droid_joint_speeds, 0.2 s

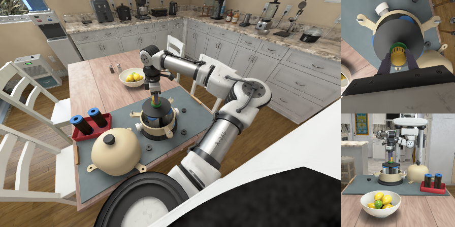R joints 76 105 -83 106 106 -93 -45, 684 -174 241, 0 0 -100, -97 25 0, 37. Torso joints 623. Base. Head -27 49. Camera 239 -35 652, 58 -30 -75, -45 -89 0

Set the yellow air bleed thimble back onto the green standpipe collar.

[0.00, 0.00, 0.00, 0.00, 0.00, 0.00, 0.00, 0.48, 0.000, 0.000, 0.000, 0.00, 0.00, 0.00]
